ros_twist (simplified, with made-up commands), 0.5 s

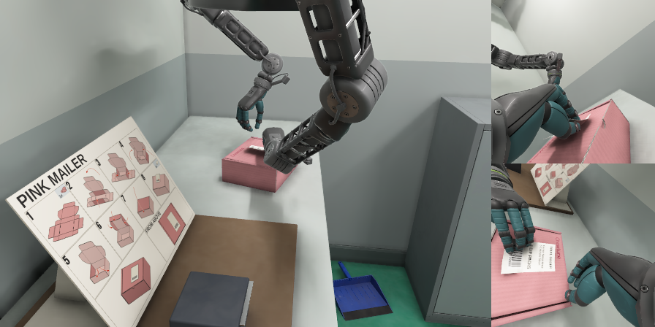R -234 -367 932, -13 -2 -99, 99 7 -13, 14, tips 15 33 124, 21 61 125, 4 62 126, -13 62 121. L -232 -214 901, -28 -66 -70, 25 65 -72, 0, tips 16 -40 124, 22 -51 125, 4 -53 125, -13 -53 120. Base. Camera 369 781 1358, -41 -82 -40, -90 44 1

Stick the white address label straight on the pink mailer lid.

right_twist: {linear: {x: 0.035, y: 0.156, z: -0.040}, angular: {x: 0.08, y: 0.42, z: 0.24}}
right_gripper: {position: 0.013}
right_thumb: {thumb_x: 0.000, thumb_y: 0.000, thumb_z: 0.000}
right_index: {index_x: 0.000, index_y: 0.000, index_z: 0.000}
right_middle: {middle_x: 0.000, middle_y: 0.000, middle_z: 0.000}
right_ring: {ring_x: 0.000, ring_y: 0.000, ring_z: 0.000}
left_twist: {linear: {x: 0.007, y: 0.002, z: -0.001}, angular: {x: 0.00, y: -0.01, z: -0.05}}
left_gripper: {position: 0.000}
left_thumb: {thumb_x: 0.000, thumb_y: 0.000, thumb_z: 0.000}
left_index: {index_x: 0.000, index_y: 0.000, index_z: 0.000}
left_middle: {middle_x: 0.000, middle_y: 0.000, middle_z: 0.000}
left_ring: {ring_x: 0.000, ring_y: 0.000, ring_z: 0.000}
cmd_vel: {linear: {x: 0.000, y: 0.000}, angular: {z: 0.000}}
